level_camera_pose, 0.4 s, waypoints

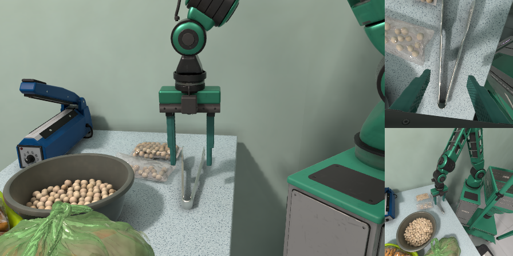R -5 366 786, 1 100 0, 100 -1 -5, 70. Camera 439, 0 35 94, 100 1 0
R499592446501600500600499495070

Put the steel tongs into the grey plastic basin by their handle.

R498606450500600500600500494070
